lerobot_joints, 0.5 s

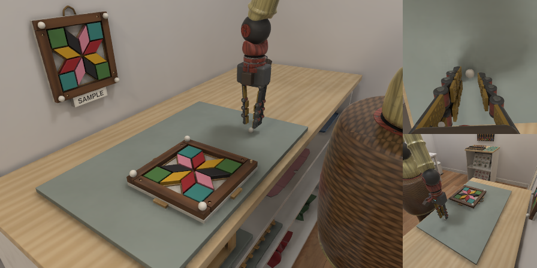R joints 12 15 41 103 1 21 -108, 480 -95 64, 1 0 -100, 100 7 1, 28. Torso joints 293. Base. Camera 17 668 477, 59 -66 -46, -76 -65 -4
{"j1.pos": 12.3, "j2.pos": 14.7, "j3.pos": 40.7, "j4.pos": 103.2, "j5.pos": 1.2, "j6.pos": 21.0, "j7.pos": -107.5, "grip.pos": 21, "t1.pos": 292.7, "forward.pos": 0.0, "left.pos": 0.0, "turn_left.pos": 0.0}

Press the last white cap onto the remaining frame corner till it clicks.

{"j1.pos": 12.5, "j2.pos": 17.1, "j3.pos": 41.8, "j4.pos": 101.8, "j5.pos": 1.2, "j6.pos": 18.7, "j7.pos": -107.7, "grip.pos": 21, "t1.pos": 292.7, "forward.pos": -0.1, "left.pos": -0.1, "turn_left.pos": 0.0}
